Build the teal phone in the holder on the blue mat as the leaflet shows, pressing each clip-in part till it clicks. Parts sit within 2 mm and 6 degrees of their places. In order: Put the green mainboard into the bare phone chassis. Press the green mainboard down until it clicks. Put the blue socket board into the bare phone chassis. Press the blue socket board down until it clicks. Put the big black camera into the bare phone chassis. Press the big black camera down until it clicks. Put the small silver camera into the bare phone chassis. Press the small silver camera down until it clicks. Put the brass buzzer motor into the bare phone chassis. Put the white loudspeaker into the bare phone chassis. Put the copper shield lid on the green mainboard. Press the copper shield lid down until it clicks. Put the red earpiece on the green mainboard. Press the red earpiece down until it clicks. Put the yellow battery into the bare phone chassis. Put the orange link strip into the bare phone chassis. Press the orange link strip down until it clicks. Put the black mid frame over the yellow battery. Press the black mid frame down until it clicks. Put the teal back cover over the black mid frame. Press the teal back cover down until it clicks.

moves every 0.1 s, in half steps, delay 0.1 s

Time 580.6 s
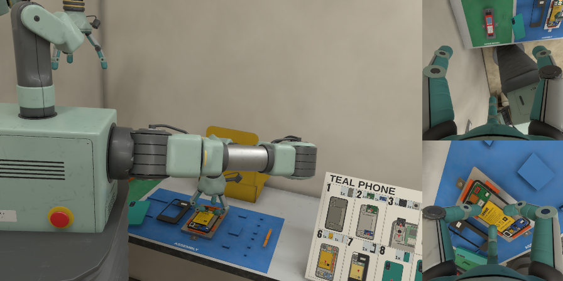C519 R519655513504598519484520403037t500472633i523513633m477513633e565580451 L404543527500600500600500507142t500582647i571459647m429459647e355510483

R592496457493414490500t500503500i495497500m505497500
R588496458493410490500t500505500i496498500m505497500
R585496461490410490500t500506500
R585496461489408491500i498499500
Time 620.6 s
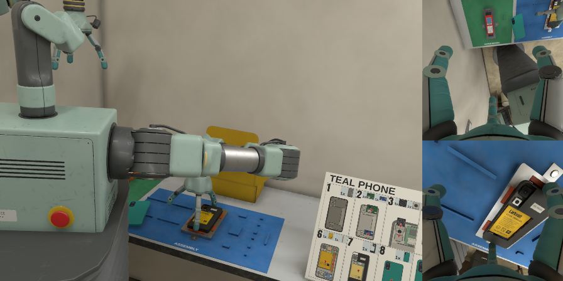C519 R501660517490600502593510464142t500410642i582546640m418546639e557589468 L404543527500600500600500507142t500582647i571459647m429459647e355509483

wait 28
Rt500498499i495499502m505498502
Rt500493496i500502499m499501499
Rt500490493i505504495m495504495
Rt500491493i505504495m495504495
Rt500495496i505503495m495504495
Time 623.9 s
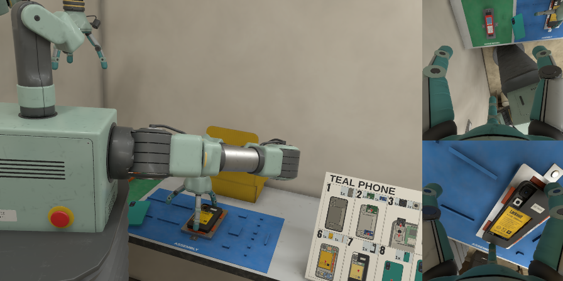C519 R500660517490599502593510464142t500402637i584548637m415549637e557589468 L404543527500600500600500507142t500582647i571459647m429459647e355509483

Ri502502498m498501498
hold
hold
hold
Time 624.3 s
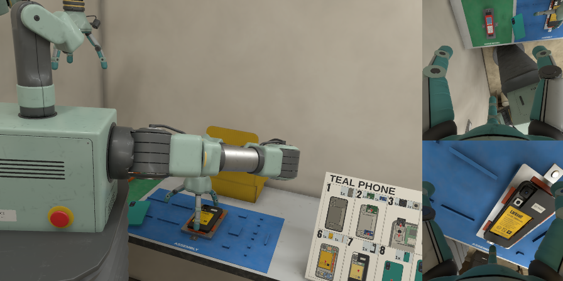C519 R500660517490599502593510464142t500399634i588551634m413550634e557589468 L404543527500600500600500507142t500582647i571459647m429459647e355509483

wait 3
R497494497
R497492497
R497490497
R499488499
R499484499
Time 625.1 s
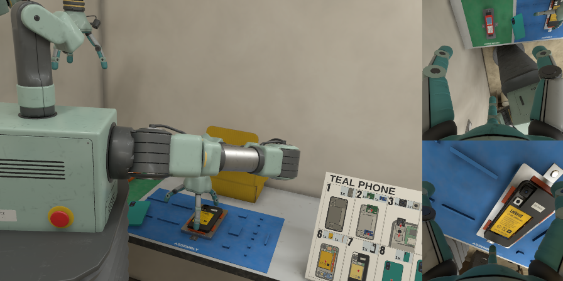C519 R500660517490599502593510464142t500399634i588551634m413550634e557589468 L404543527500600500600500507142t500582647i571459647m429459647e355509483

R499482499
R499482499
R499486499
R499488499
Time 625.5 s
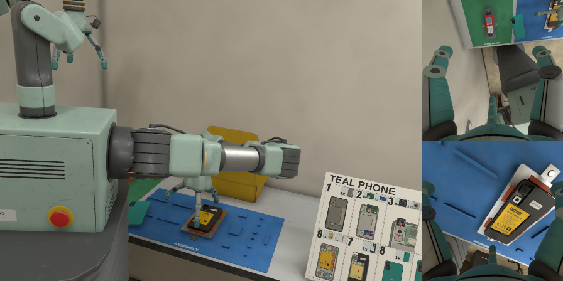C519 R500657517490599502593510464142t500399634i588551634m413550634e557588468 L404543527500600500600500507142t500582647i571459647m429459647e355509483

hold
hold
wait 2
R501498496500500497500t500508506i494496505m506496506
Rt500513509i490494508m511494509
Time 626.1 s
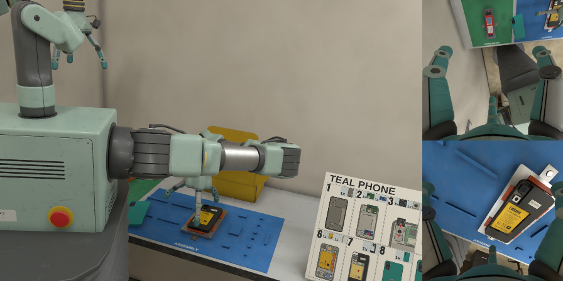C519 R500657517490599502593510464142t500399634i587551634m413550634e557587468 L404543527500600500600500507142t500582647i571459647m429459647e355509483

R504498496499500496500t500512509
R504496496499498496500t500511507i489494508m512493508
R506496494499498496500t500509504i490494506m511494505
R506498494500498494500t500509503i490494505m510494504
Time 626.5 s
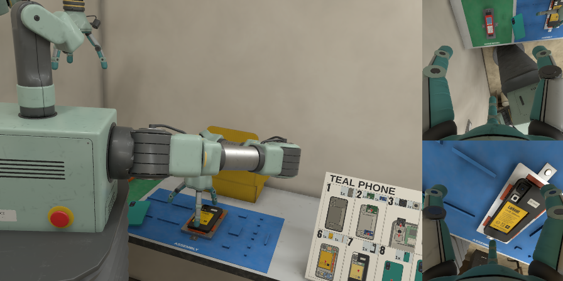C519 R501657517492600502593508465142t500416645i574543644m427542645e557587469 L404543527500600500600500507142t500582647i571459647m429459647e355509483

R506498494500500494500t500507501i491494502m508495501
R504498496499500493500i490494501m511493500
R504498496t500504500i489494500m510494500
R501498496499498496500t500506500i496498500m504498500
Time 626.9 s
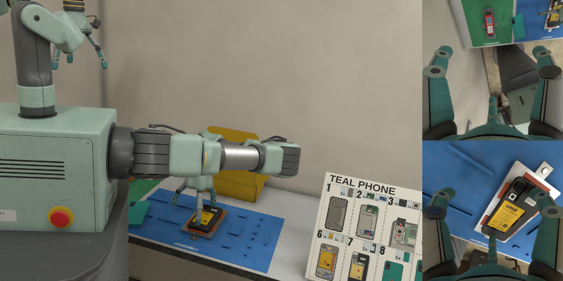C519 R502657516495600501593505465131t500423647i563537647m439535647e557587469 L404543527500600500600500507142t500582647i571459647m429459647e355509483

R504498496499498496500t500510500i496498500m502499500
Rt500504501i493496501m508496501
R504498496499498496500t500518503i471483500m530483499
Rt500502500i500499500m500501500
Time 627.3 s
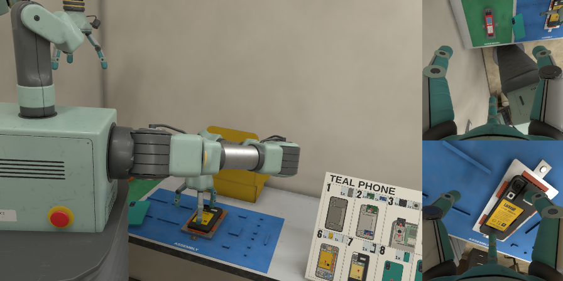C519 R503657516497600500594503465114t500431647i555532647m446531647e556587469 L404543527500600500600500507142t500582647i571459647m429459647e355509483

R504500496499500496500t500501499i504502500m495503500
R503500494499500496500t500494498i514508499m485509499
R501502496
R500506497m496502499
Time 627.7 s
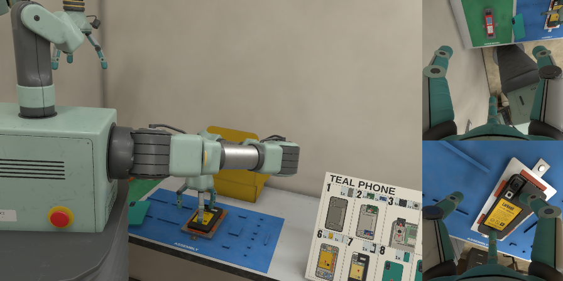C519 R504658516499600500594500466113t500434647i556532647m445532647e556587470 L404543527500600500600500507142t500582647i571459647m429459647e355509483

R500510497
R500514497
R500520497
R500528497500500500500m499500500
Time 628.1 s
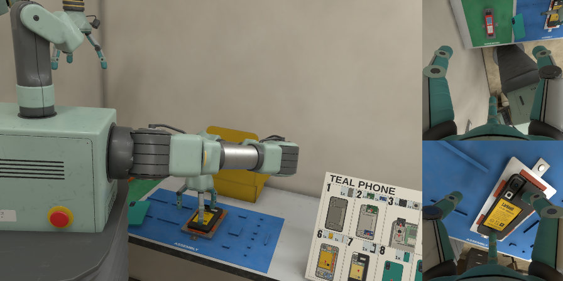C519 R504658516500600500594500466115t500434647i556533647m444533646e556587470 L404543527500600500600500507142t500582647i571459647m429459647e355509483

R501532496i502500500
R501538496i502500500m499499501
R501540496
R503540494m500498502
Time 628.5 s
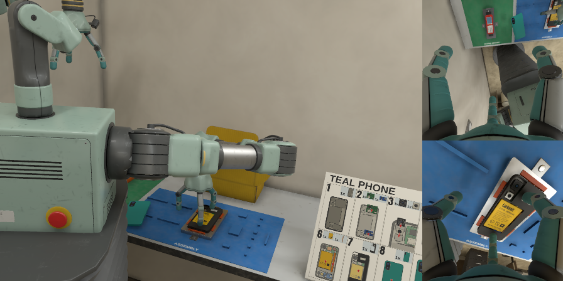C519 R504659516502600500594498466116t500434647i556533646m442535645e555588471 L404543527500600500600500507142t500582647i571459647m429459647e356510483

R503540494i503500501
R504538493i504499502
R504528493m501496503
R504516493
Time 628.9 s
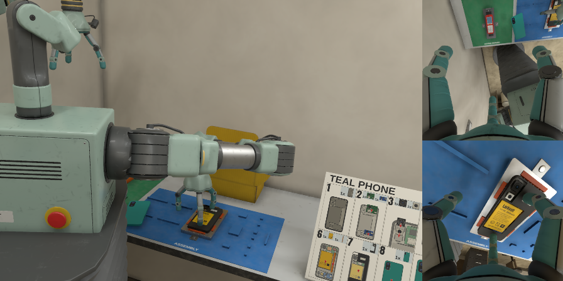C519 R504659516503600499594497466117t500434647i555534645m442535645e555588472 L403543527500600500600500507142t500582647i571459647m429459647e356510483

R504502493i505498502m501495504
R504488493
R503480494m500496502
R500476494i504500500
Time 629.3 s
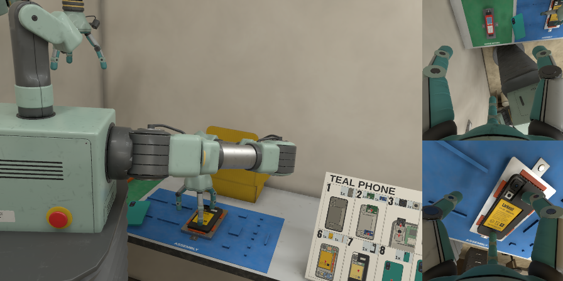C519 R504658516502600499594498466116t500434647i559532648m443532648e556587471 L404544528500600500600500507142t500582647i571459647m429459647e356510483

R499474496i499500499m500500499
R496478496i497501499m500502498
R496484499
hold
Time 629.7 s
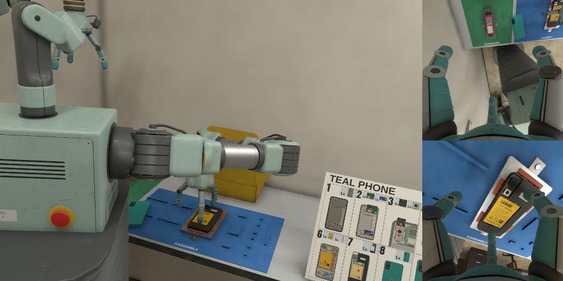C519 R504655515500600500594500466116t500434647i558533647m443531647e556586470 L404543527500600500600500507142t500582647i571459647m429459647e355509483

hold
Rm500501500
hold
hold
